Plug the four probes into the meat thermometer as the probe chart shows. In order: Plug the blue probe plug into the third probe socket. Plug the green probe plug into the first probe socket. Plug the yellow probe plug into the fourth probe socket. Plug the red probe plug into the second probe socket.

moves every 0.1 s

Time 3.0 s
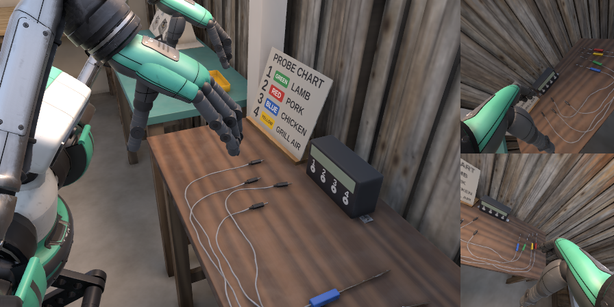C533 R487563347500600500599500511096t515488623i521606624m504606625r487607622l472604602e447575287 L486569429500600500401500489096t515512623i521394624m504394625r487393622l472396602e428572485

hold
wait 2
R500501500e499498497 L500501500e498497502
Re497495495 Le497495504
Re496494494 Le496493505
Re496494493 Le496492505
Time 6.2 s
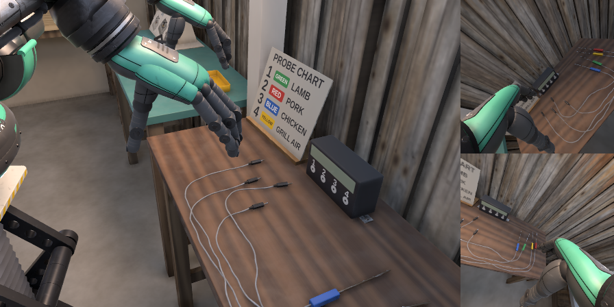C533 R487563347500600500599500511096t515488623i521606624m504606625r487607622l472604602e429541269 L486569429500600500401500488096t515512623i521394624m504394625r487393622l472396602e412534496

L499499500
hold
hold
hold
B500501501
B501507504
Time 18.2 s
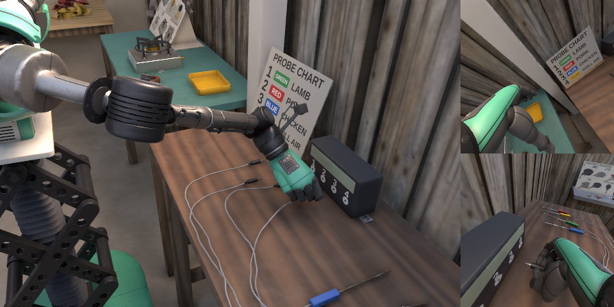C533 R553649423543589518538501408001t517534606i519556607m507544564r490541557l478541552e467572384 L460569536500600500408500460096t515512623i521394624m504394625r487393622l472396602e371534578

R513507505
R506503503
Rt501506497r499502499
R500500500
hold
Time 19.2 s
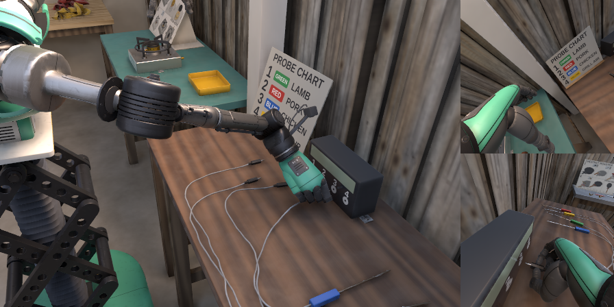C533 R558651425542589517536501407001t518534606i519556607m507545563r490543556l478542551e469574390 L460568535500600500408500460096t515512623i521394624m504394625r487393622l472396602e371535578

R505498502499505502500
R505499503
R504500502
R504500502
R505499502
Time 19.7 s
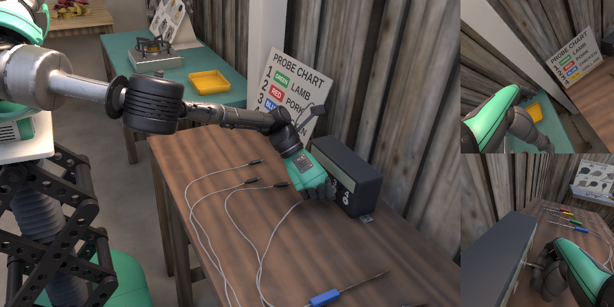C533 R560651426542590515532501405001t518534606i519556607m507545563r490543556l478542551e470575395 L460569536500600500408500460096t515512623i521394624m504394625r487393622l472396602e371535578

hold
hold
Rt501507497
R503500501t502513493i503487492m500500501r500499501l501499501
R505500502t502520488i504481487
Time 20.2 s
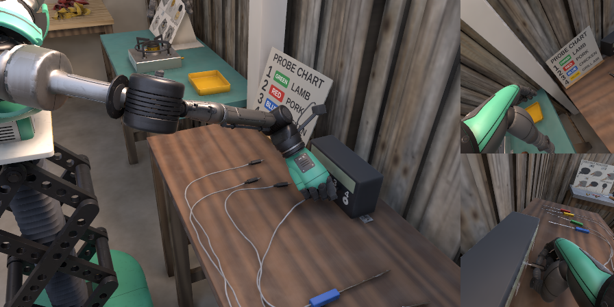C533 R561650426542590515532500405001t517535606i519556607m507545563r490543556l478542551e470575396 L460568535500600500408500460096t515512623i521394624m504394625r487393622l472396602e371535578

R505500503t503521487i504481486
R505500502i505480486r500501500
R505500502r500501499l500501499
R505499503m500500499
R505499503
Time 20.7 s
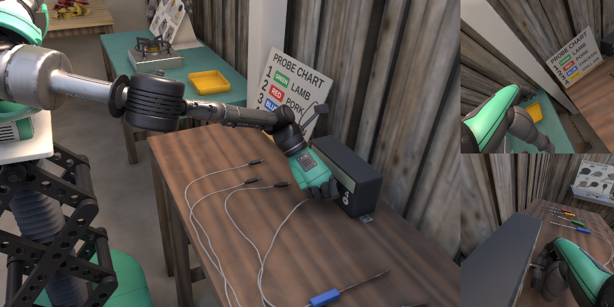C533 R563650427542590515532500405000t516535606i519556608m507545563r490543556l478542551e470576399 L459568535500600500408500460096t515512623i521394624m504394625r487393622l472396602e371535578

R506499503
R506499504
R506499504
R506499504500500500500
R506499505
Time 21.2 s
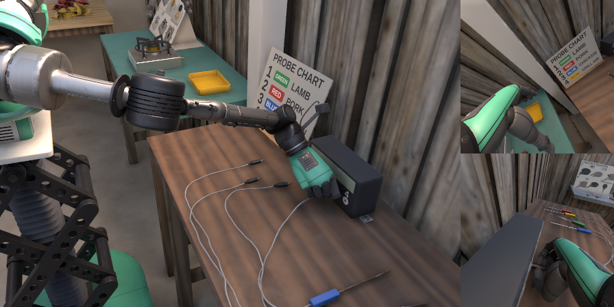C533 R564650428542590514532500405000t515536605i518556608m507545563r490543556l478542551e470576400 L459568535500600500408500460096t515512623i521394624m504394625r487393622l472396602e371535578

R506499505
R505499504
R505498504t506520488i505479484
hold
hold
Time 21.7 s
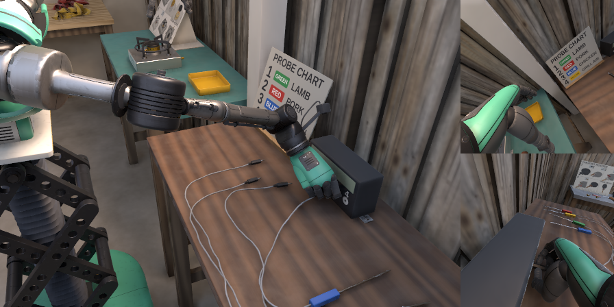C533 R564650428542590514532500405000t515536605i518556608m507545563r490543556l478542551e470577401 L459568535500600500408500460096t515512623i521394624m504394625r487393622l472396602e371535578

R502499502t504513493i503485491
R499499500t501503498i501496498
R498499499t500499500i500501500
R499498500t499499500
R499493500t499498500i499502500
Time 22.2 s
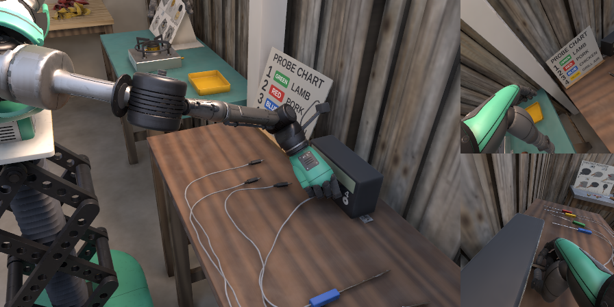C533 R564650428542590514532500405002t515534606i518558609m507545563r490543556l478542551e470576400 L460569536500600500408500460096t515512623i521394624m504394625r487393622l472396602e371535578

R496487500t500497501i500502500
R485483503500501500500t500496500i499504500
R475482507500502500500t501498500i499504500m500499504r500499502l500499501
R467491511500503500500t502499500m500498507r500498506l501498505
R462502515500503499500i500501499m500498508r500499504l500498503
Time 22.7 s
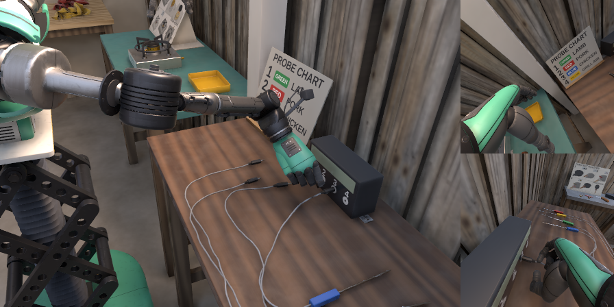C533 R554643431543589513530500404007t515531606i518563609m507544566r490542558l478541552e470571392 L460568536500600500408500460096t515512623i521394624m504394625r487393622l472396602e371534578

R460507518500504499500m500500506r500497504l501498506
R461508518501504499500t501500500m500501505r500498504
R464508516501503500500l501499504
R468507513500503500500
R477505510r500500502l500500501
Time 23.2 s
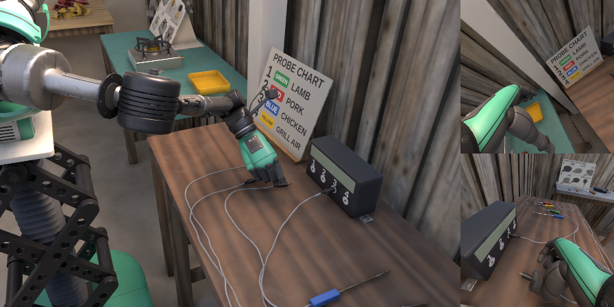C533 R533647440546588511523500403007t517531606i518563608m507544574r490539564l479539559e469572391 L460569536500600500408500460096t515512623i521394624m504394625r487393622l472396602e371535578

R485503506500501500500
R493501503r500501501
R498501501r500501501
hold
hold
hold
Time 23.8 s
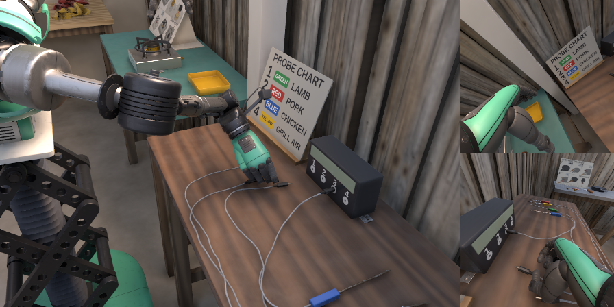C533 R530647441546588511523500403007t517531606i518563608m507544574r490540566l478539559e469573391 L460569536500600500408500460096t515512623i521394624m504394625r487393622l472396602e371535578

R508508503500501500500t501498500i500503500
R517516505499502500500
R516520504t500498500
R511519503500501500500
R505514501
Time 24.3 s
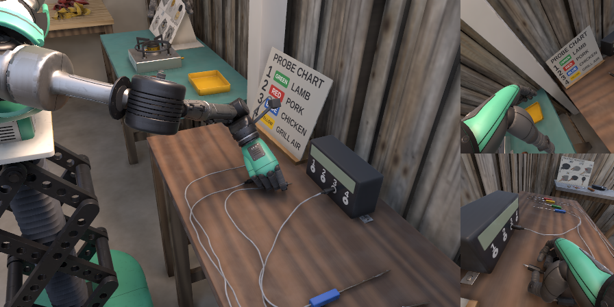C533 R537655443546589509520500402011t517529606i518566608m507544574r490540566l478539559e470577398 L460569536500600500408500460096t515512623i521394624m504394625r487393622l472396602e371535578

R501509500
R499505500
hold
hold
hold
Rt500505500i500495500
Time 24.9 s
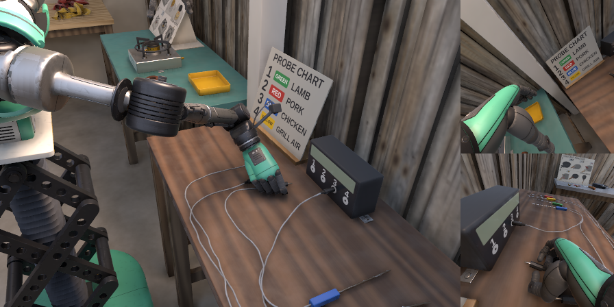C533 R537658443546588509520500402011t517529606i518566608m507544574r490540566l478539559e470578400 L460569536500600500408500460096t515512623i521394624m504394625r487393622l472396602e371535578

hold
Ri500495500
Ri500495500
Ri501495500
Rt500501500i501495500
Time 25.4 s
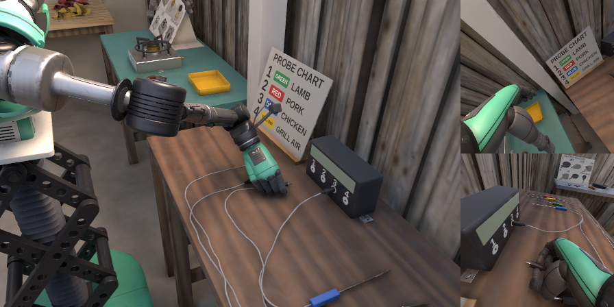C533 R537658443546588509520500402003t517534606i518560608m507544574r490540566l478539559e470578400 L460569536500600500408500460096t515512623i521394624m504394625r487393622l472396602e371535578

Rt500498500i500499499
Rt500501499i500498498m500500499r500500499
Rt501504498i501497498m500500497r500500497l501500497
Ri501497498
R500496500t501505498i501496499m500500497r500500497l501501497
